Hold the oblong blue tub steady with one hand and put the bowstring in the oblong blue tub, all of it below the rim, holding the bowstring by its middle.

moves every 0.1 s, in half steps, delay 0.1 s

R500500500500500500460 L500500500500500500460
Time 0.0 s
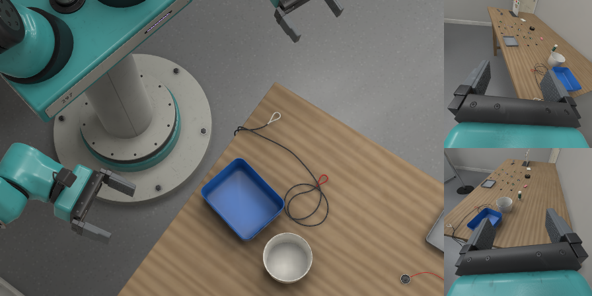C570 R437827339590519461465480409094 L532833437554518418416498445094

R504504504504498502460 L500504496500502502460
R509512511508496503460 L501508490502502504460
R518528525516492507460 L503518478506504508460
R527544540529488510460 L502528466509508513460
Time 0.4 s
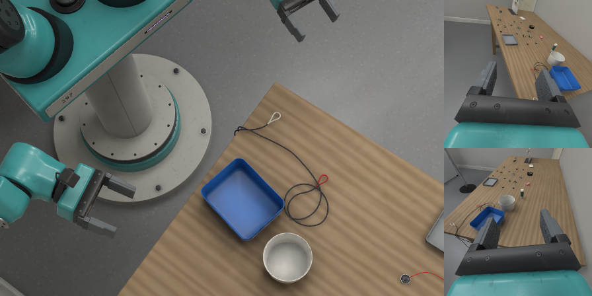C570 R438829341590523464467483407071 L532834436552520417416497446068

R531558550537484516463 L501538456513510517460
R532568556542484523500 L499542448515512519467
R528570556540488528500 L499544446517512521500
R521568553536494530500 L499546448519510521500
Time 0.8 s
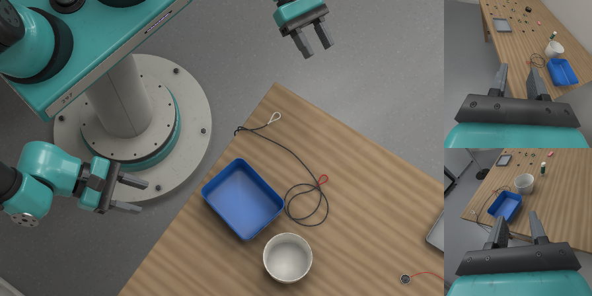C570 R445842352589543483478506403035 L533842425542534416413490452032

R515566545532498532500 L497544448519508519500
R510564537528500532500 L495542452521506519500
R508560532524504533500 L493542452521506519500
R508554524518508533500 L493540454521506517500
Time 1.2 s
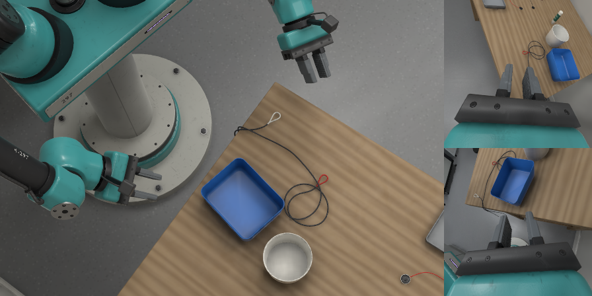C570 R447856362576564496476523406030 L532852414531552420412484455022

R507548514510512531500 L493538456523504515500
R506546506506514530500 L491536458523502513500
R510540499502518526500 L491534458523500513500
R516532495497520522500 L492532462523500511500
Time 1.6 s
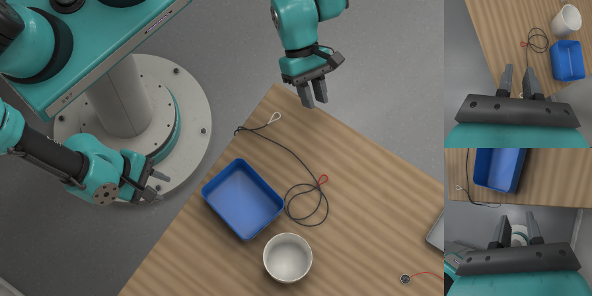C570 R449867364560580495462523410030 L530860405523567429413482455022

R513526491495518518500 L492528466523500509500
R517516489493516510500 L492522474518498507500
R519508487492516504500 L492518476514498507500
R523508487490516503500 L494516476516498505500
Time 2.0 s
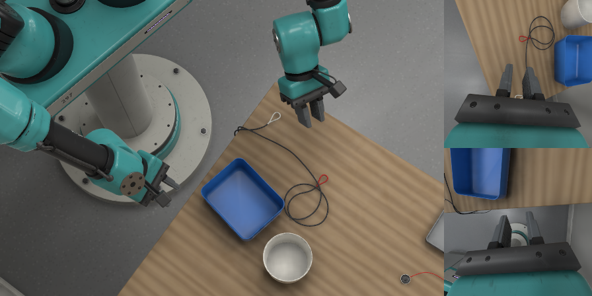C570 R453871362549586485448514416030 L528866398518578441414483451022

R531506482486520501500 L492518472520496505500
R543500479482522497500 L490522469522494503500
R553492479480524493500 L488520467524494502500
R559484480481522487500 L490516469524494502500
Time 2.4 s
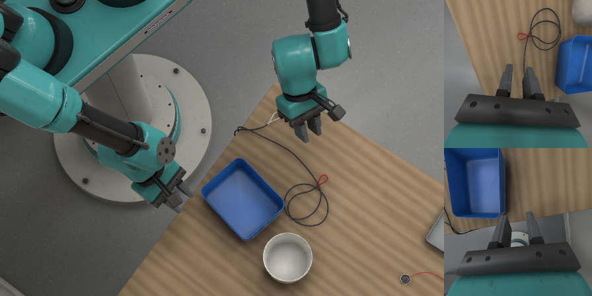C570 R460872358546583469436506423030 L526870392517587454416488447022

R561480486483520483500 L490514473522492501500
R558478490485516481500 L489510477520492499500
R550480495487512481500 L491506481516494499500
R540482499491508483500 L493504484512496497500
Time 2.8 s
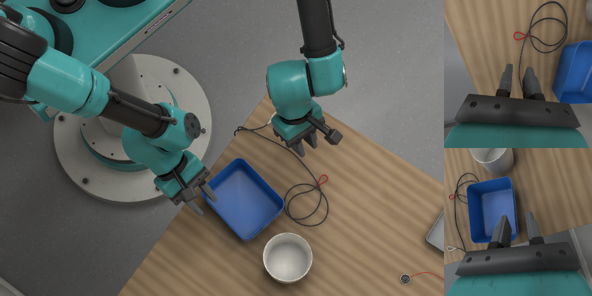C570 R473868355550572453427506432030 L524873386519593469419497441022

R526488500493504488500 L496504492508496497500
R514492499496502494500 L498500496
L500500498
hold
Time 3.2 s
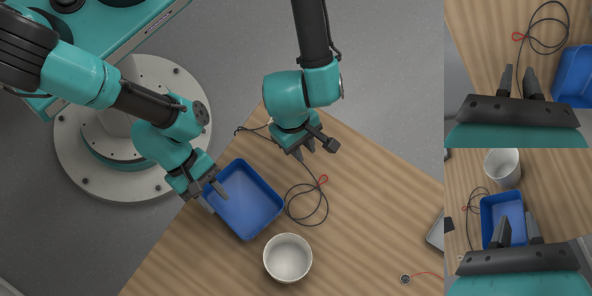C570 R478866355554567448425509434030 L523873384520594474421500439022

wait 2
R496508500 L500508502
R492520501 L500516502
R492534501 L502526502
R496542498 L502532502
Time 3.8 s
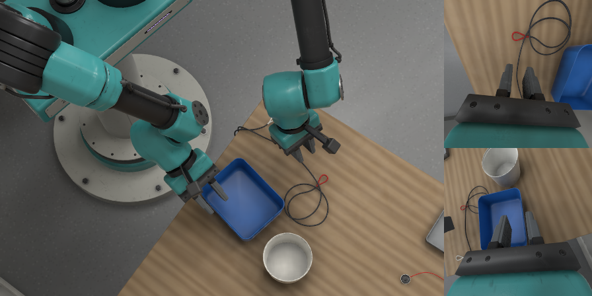C570 R477868355554567448426509434030 L524875384520594474421500439022

R498542498 L500534500
R498536500 L500530500
R500524502 L500524500
R500516502500498500470 L502518500500498500500
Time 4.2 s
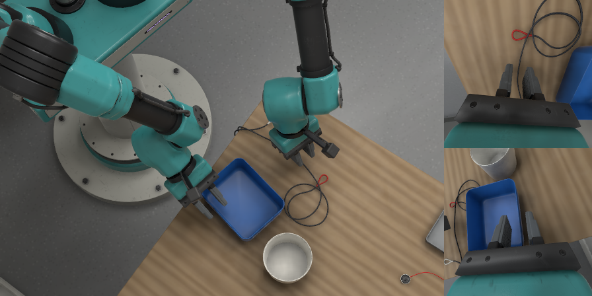C570 R476876355554567448426509434030 L524882385520594474421500439022

R500508500 L500512500
L500508500
L500504500
hold
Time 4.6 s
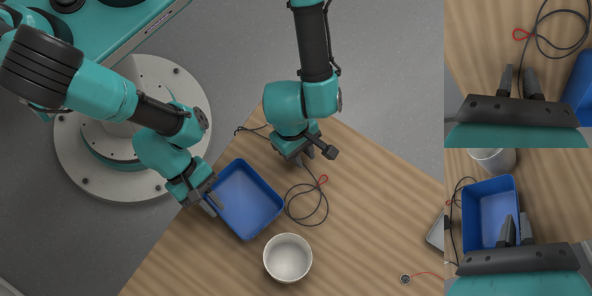C570 R476878355554567449426509433008 L524885385521594474421500438022

hold
L500502500
L500508500
L500512500
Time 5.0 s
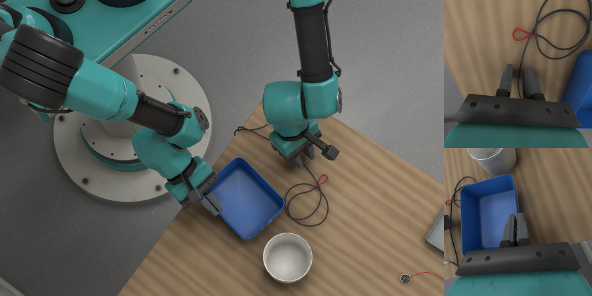C570 R476878355554567449426509433003 L524885385521594474421500438022

L500512500
L500510500
L500500500
hold
hold
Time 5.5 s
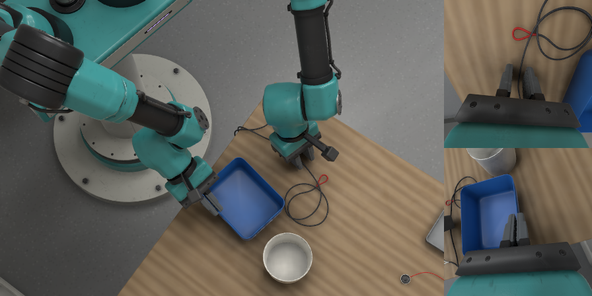C570 R476878355554567449426509433002 L524887385520594474421500438022

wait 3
L500504500500500500493
L500506500
L502506502502500500493
L502506502502500500494
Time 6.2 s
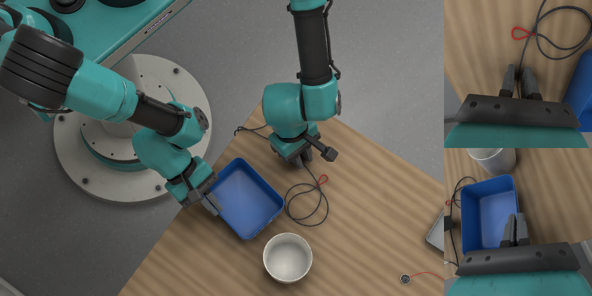C570 R476878355554567449426509433002 L523887384520594474421500438015

L502506502500500500495
hold
L502506500500500500497
hold
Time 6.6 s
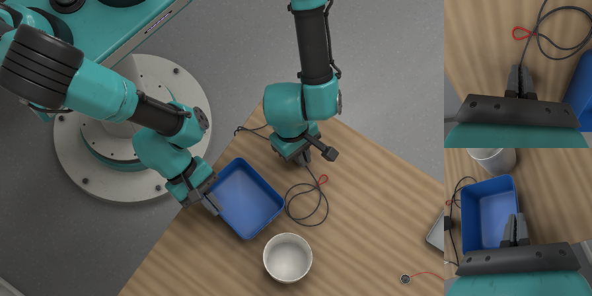C570 R476878355554567449426509433002 L524887385520594474421500438005

hold
L500504500
L500492500500500498497
L500472500500500496500
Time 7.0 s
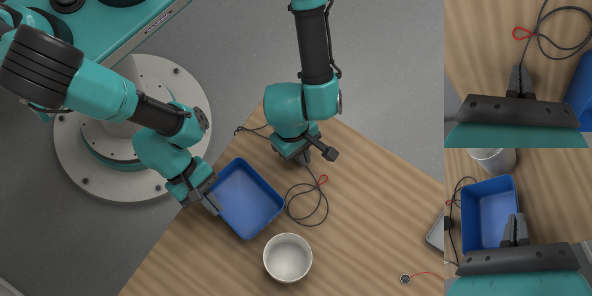C570 R476878355554567449426509433002 L524887385520595474421500438001

L500444498500502494500
L498424498500502494504
L496404496497500492500
L492392495497500490500
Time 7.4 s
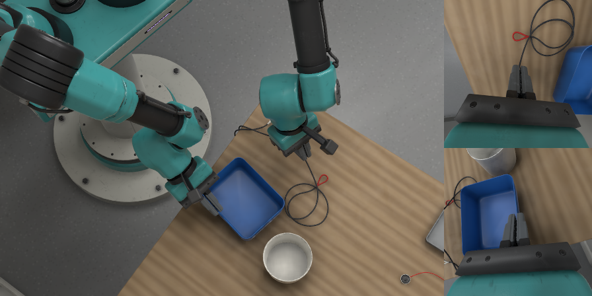C570 R476878355554567449426509433002 L523874384524593474421503439002

L490390493497502490500
L487390489497502490500
L487390487495502490500
L485390487496502492500
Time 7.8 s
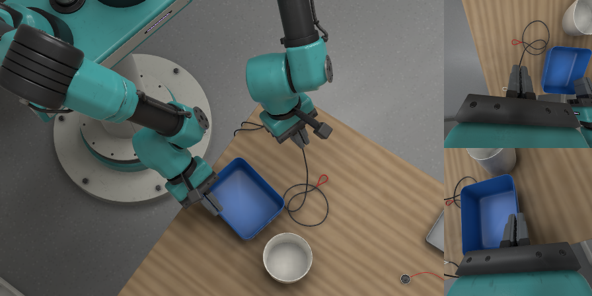C570 R476878355554567449426509433002 L521850383531591471421508440002

L483390485496502492500
L479390481494502492500
L477392481494502492500
L477392479492502493500
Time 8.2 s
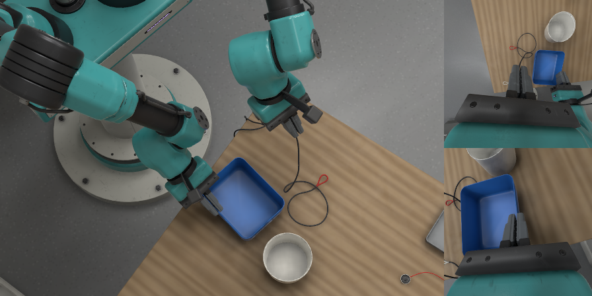C570 R476878355554567449426509433002 L517826379535587467420510440002

L475394478492502493500
L475396478492502495500
L473394478492502495500
L473394478492502495500
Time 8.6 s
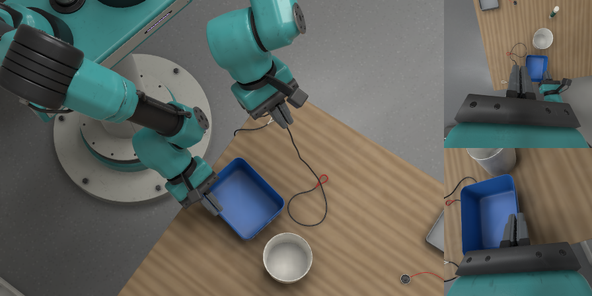C570 R476878355554567449426509433002 L511802374539583461420510441002

L470394476490502497500
L472394476490502497500
L472394476490504497500
L472396476488504497500
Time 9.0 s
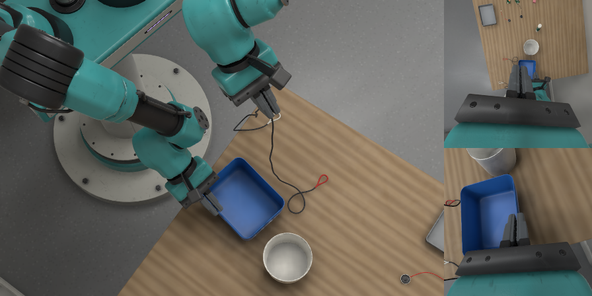C570 R476878355554567449426509433002 L505779369541579455419508442002

L473394478488502499500
L473394478488502499500
L477396479488502499500
L477394481486502501500
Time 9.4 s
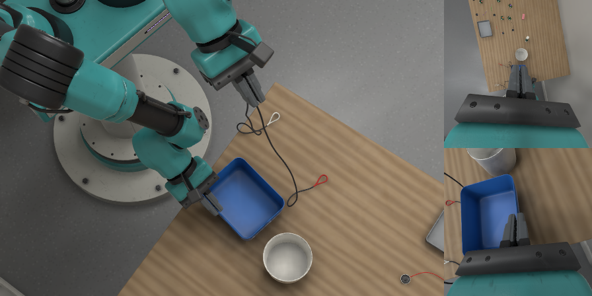C570 R476878355554567449426509433002 L499756365541574447418504443002

L481392483484500501500
L481388485484500501500
L485390489484500501500
L489392491482500501500
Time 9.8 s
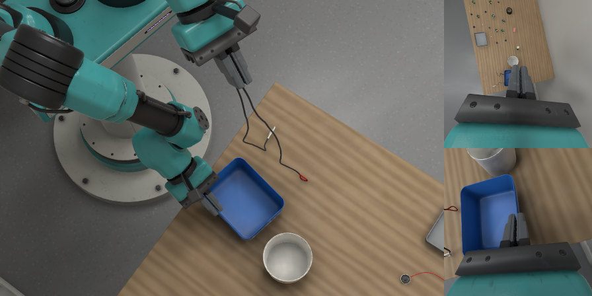C570 R476878355554567449426509433002 L495732361540569439418497443001

L496408494484500501500
L498428496486500501500
L498452498490500499500
L500472500494500498500
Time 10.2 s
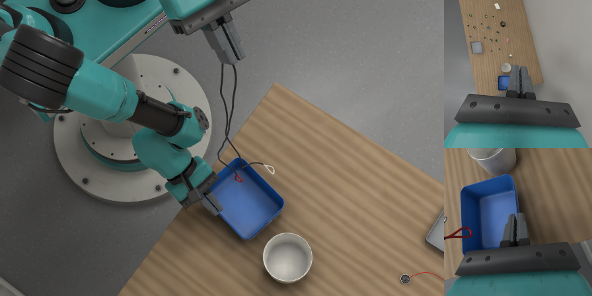C570 R476878355554567449426509433002 L494714360539562432418490444001

L502488500
hold
hold
L500500500
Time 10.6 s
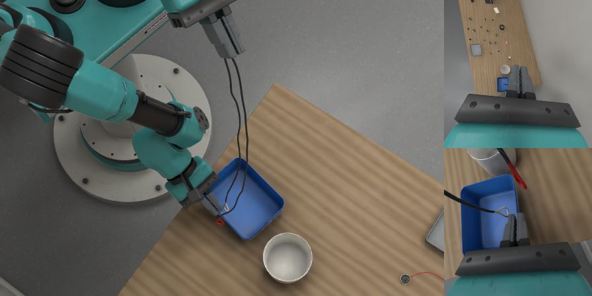C570 R476878355554567449426509433002 L494711360539561431418490444001

hold
hold
hold
hold
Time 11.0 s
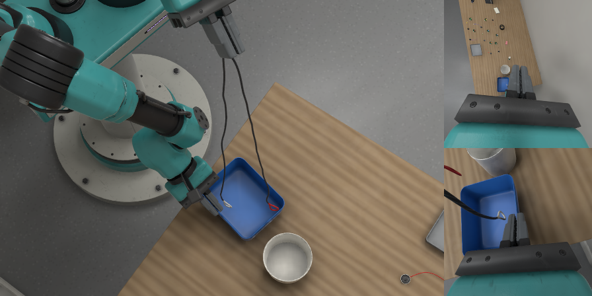C570 R476878355554567449426509433002 L494711360539561431418490444001

hold
L500506500
L500514500502500502500
L500522500504500502500
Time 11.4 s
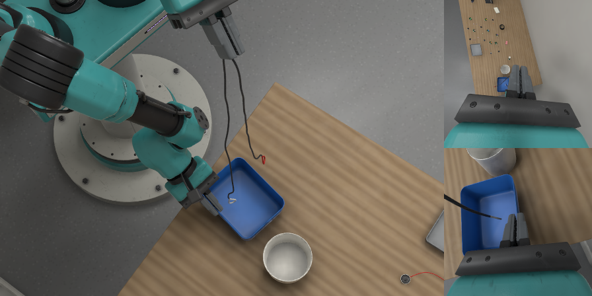C570 R476878355554567449426509433002 L494712360539561431418490444001

L500530500504502500500
L498532502504502500500
L498532504504502502500
L498532502504502502500
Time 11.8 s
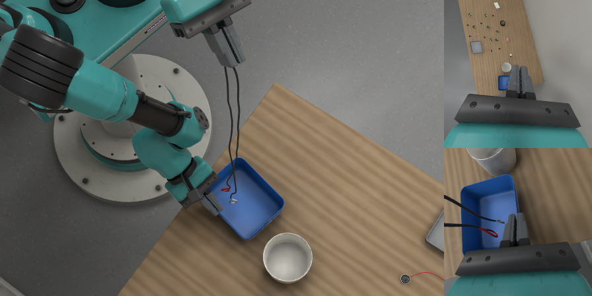C570 R476878355554567449426509433002 L493718361538563433417491445001

L500532502504502502500
L500530502504502502500
L500532502504502500500
L500534502504502500500
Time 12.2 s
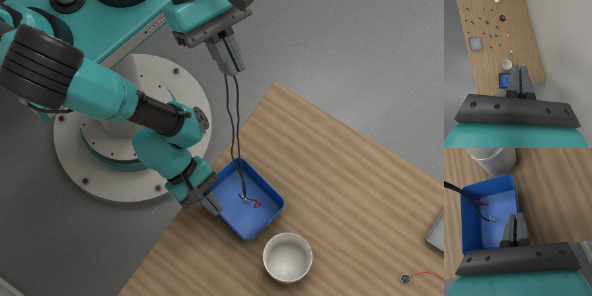C570 R476878355554567449426509433002 L493725361537565434417492446001

L500532500504502502500
L500530500
L500532500502502502500
L500532500504502502500
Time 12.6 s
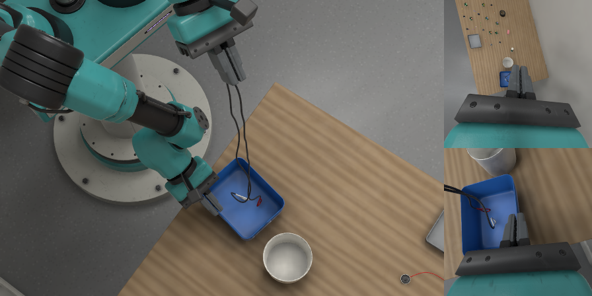C570 R476878355554567449426509433002 L493732361536567435416493446001

L500532500504502502500
L498532500
L500532500502500502500
L500532500504502502500
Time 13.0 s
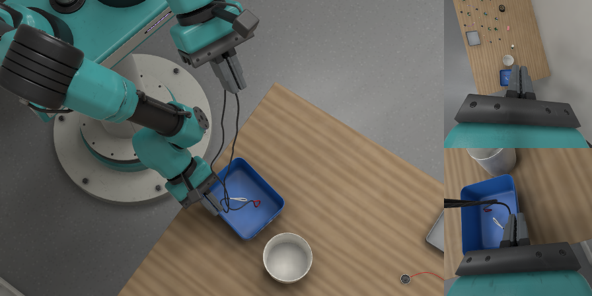C570 R476878355554567449426509433002 L493739361534569436415493447001

L500532500504502502500
L500532500
L500532498502500502500
L500532500502502502500
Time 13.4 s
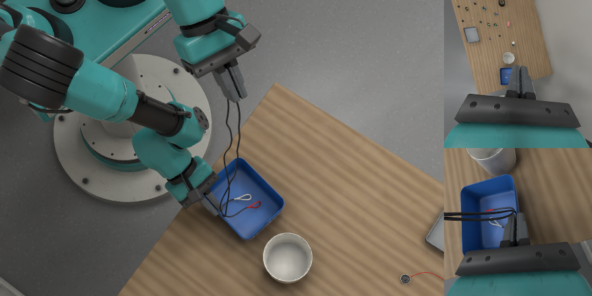C570 R476878355554567449426509433002 L493746361533571437415493448001

L500532500502502502500
L500532500502500502500
L500532500504500504500
L500532500
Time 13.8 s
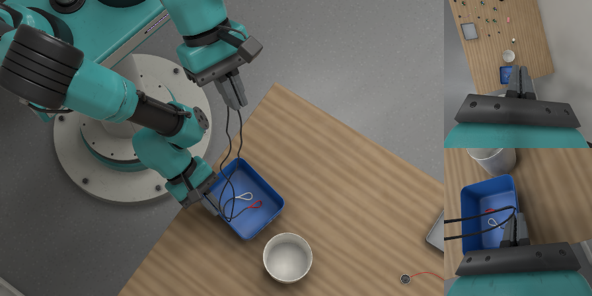C570 R476878355554567449426509433002 L493753361531572438415493448001

L500532500502502502500
L500532500502502502500
L500532500502500502500
L500532500502500502500
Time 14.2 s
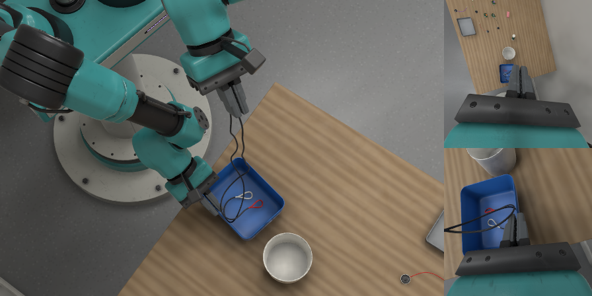C570 R476878355554567449426509433002 L493760361529574439415492449001

L500532500504500502500
L500532500
L500532500502502502500
L502532500502502504500
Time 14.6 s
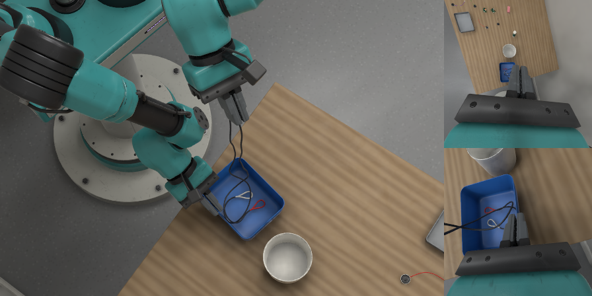C570 R476878355554567449426509433002 L493767361529575441415492449001

L502532500502500504500
L500532500502500502500
L498532500502500502500
L500532500502500502500
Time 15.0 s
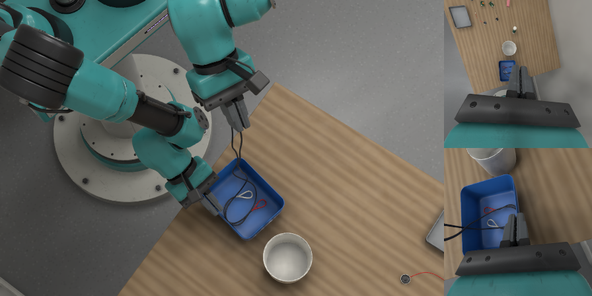C570 R476878355554567449426509433002 L493775361527577442414491449001

L500530500502500502500
L500532500504500504500
L500532500
L502532500502500502500
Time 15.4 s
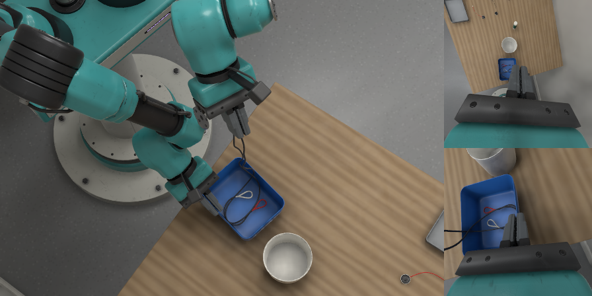C570 R476878355554567449426509433002 L493782361525579444415491449001

L500532500502500502500
L500534500502502504500
L500530500502502504500
L500518500502500502500
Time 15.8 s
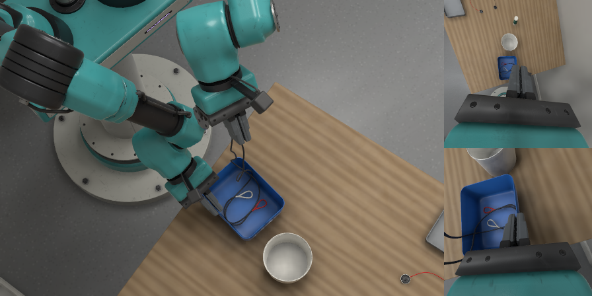C570 R476878355554567449426509433002 L494789361523580445415490449001

hold
hold
hold
hold
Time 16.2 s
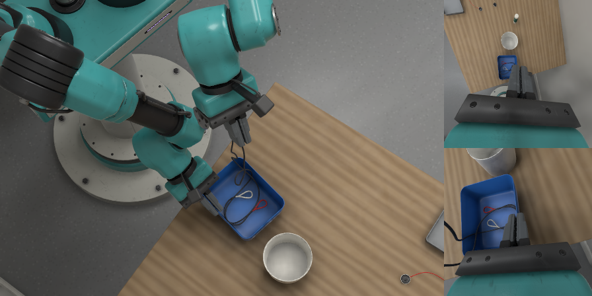C570 R476878355554567449426509433002 L493790361523581446415490449001

hold
L500510500
L502520500502500502500
L502532500
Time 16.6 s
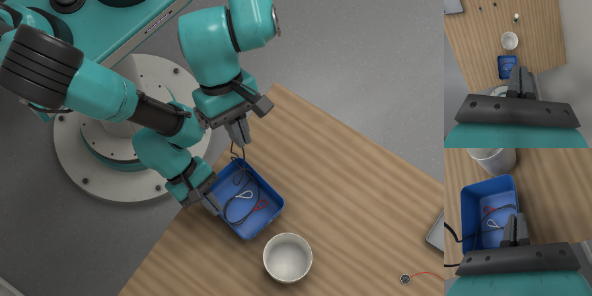C570 R476878355554567449426509433002 L493791361523581446415490449001

L500540500502500504500
L500542500502500504500
L500544500504500504500
L500542500504500504500
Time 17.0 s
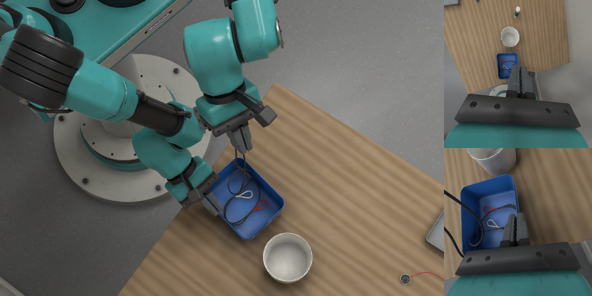C570 R476878355554567449426509433002 L494800361521582447415489449001

L500544498504500504500
L500544500504500504500
L500544500504500504500
L502540500502498504500
